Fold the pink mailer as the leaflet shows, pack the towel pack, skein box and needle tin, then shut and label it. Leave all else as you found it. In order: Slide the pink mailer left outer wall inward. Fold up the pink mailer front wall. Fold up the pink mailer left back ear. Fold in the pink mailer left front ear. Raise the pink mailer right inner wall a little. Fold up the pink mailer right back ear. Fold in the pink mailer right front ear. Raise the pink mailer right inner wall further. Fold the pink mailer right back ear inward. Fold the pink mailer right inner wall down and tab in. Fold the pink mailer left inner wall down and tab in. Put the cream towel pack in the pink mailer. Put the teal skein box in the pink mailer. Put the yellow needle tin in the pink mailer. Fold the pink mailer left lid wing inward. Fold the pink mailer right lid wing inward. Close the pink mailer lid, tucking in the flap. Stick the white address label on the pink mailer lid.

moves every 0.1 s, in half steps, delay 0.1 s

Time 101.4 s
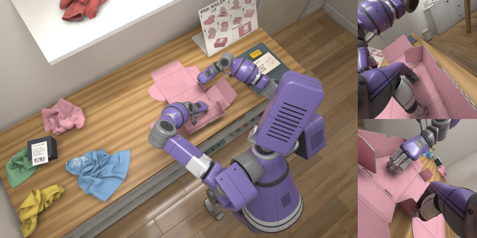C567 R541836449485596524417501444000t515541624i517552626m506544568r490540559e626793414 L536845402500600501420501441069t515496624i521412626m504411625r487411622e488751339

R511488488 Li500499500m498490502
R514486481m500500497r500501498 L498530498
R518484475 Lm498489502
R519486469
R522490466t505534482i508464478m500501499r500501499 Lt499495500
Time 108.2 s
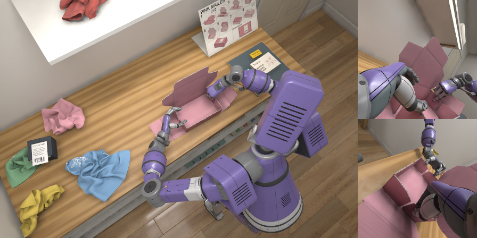C567 R553837429485596524418502443000t516541624i516552626m506545563r490543556e646798409 L510827394586519548541531414054t517487625i521418625m504417625r488417622e480791287

L500508500496500499500r499500500
Lt494504499
hold
Rt504526488i506472485 Lt494505499
R500506500t501509497i502490496 L500510498r498500500
R500504500t500499500i500501500 L500514498
R502502500t500499500i500501500 L500516498500500500500t493506500
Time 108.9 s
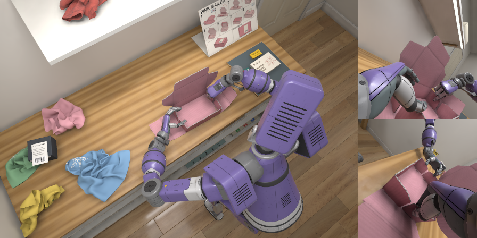C567 R553837429485596524418502443000t515540624i516554626m506545563r490543556e646798409 L510827394586519547541530414054t516486624i521418625m504417625r488417622e480791288

R502496500i500499500
R505478497i500499500 L503516497t493507499
R506456493t501498499i500501499 Lt492508499r497501500
R506442491t500492500i498512500m500499504r500499503 L503516497
R508438491t500497500i499504499m500499503r500499505 Lt492509499
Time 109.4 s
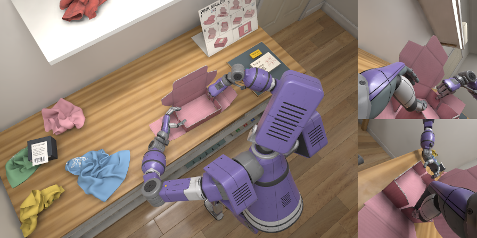C567 R554829428486596524418502443000t516536624i516556626m506544564r490543556e648795411 L510827394586519547540531414053t517486624i521418625m504417625r488415622e480791288

R510438492t500494500i499506499m500497504r500499505 Lt491510499
R511434494498500500500t500491500i500506499m500500505r500499505 Lr497503500
R524440503486502497500i500509500m500500504r500499505 Lt491511499
R538440514476504497500m500500504r500499504 Lt490511499r497503500
R547442520468506497500m500500502r500499503 Lt490511499r497503500
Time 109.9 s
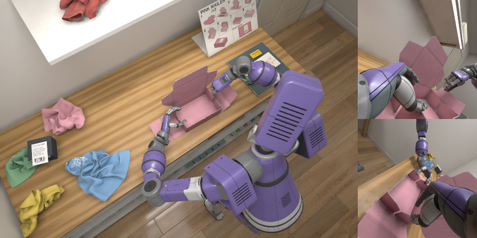C567 R559815427487597519417500444014t515526624i515567625m507543570r490541564e649790413 L510827394586519547540531414054t516487624i521418625m504417625r488416621e480791288

R547446520470506498500m500500502 Lt490511498r497504500
R530466513480504498500m500500502 Lt490511498
Rm500500502 Lr497503500
R500500500 Lt494508499r498501500
Rm500501501 Lt498499500i500503500m500502500r499500500
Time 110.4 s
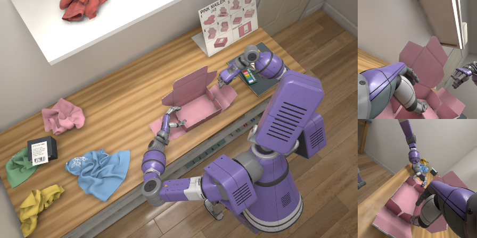C567 R566806429488599502415491448016t515525624i516569625m507543573r490540566e652785414 L510827394586519547540531414055t516488624i521418625m504417625r487417621e480791288

Lt499492500i500506500m500503500r500500501
Lt499489499i500507499m500504499r500501500
Lt498494500i500503500m500502500
R498502500 Lt498500500i500499500
Lt497505500i500497500m500499500
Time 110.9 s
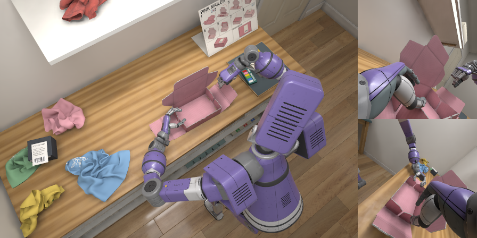C567 R566806429489599503415492448017t515525624i516569625m507544574r490540566e652785414 L510828394586519547540531414040t518478624i521424625m504421625r490415621e480792288

Lt497506500i500497500m500498500
Lt497507500i500497500
hold
Lt497507500
Rt500499500i499502500m499500501 Li500499500
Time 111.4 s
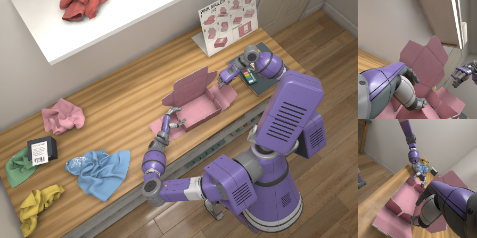C567 R566806429489599503415492448017t515525624i516569625m507544574r490540566e652785414 L510828394586519547540531414046t518481624i521420625m504419625r490415621e480792288

Rt500491502i500511502m499501511r500499505
Rt500478502i500522502m498509532r499502526
Rt500471500i502529499m498538547r498529551
Rt500472497i504524497m498559539r498557550
Ri505515497m499553519r499558529
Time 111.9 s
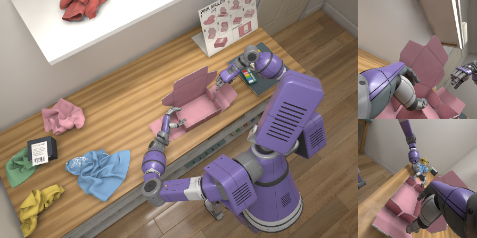C567 R566806429489599503415492448076t515496625i517599626m504576623r488564617e652785414 L510828394586519547540531414047t519481624i521419625m504419625r490415621e480792288

Rm500526503r499541505
Rm500510499
Ri501501500r500509498
hold
Rr500502500 Lm500499500
